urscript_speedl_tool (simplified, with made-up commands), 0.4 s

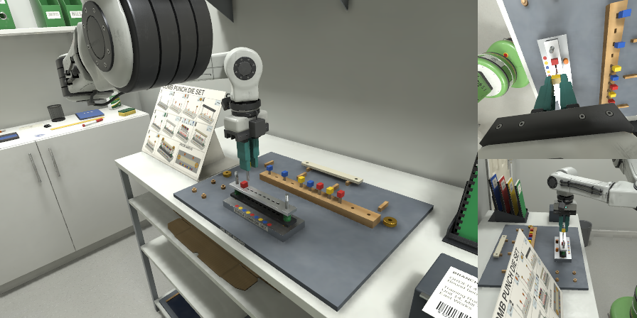R 3 295 651, 0 100 0, 76 0 65, 15. Base. Camera 443, -3 40 92, 100 7 0

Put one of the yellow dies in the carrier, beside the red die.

speedl(in_tool([-0.001, -0.005, 0.039, 0.00, 0.00, 0.00]), a=5)
rq_move(255)
set_base([0.000, 0.000, 0.000])
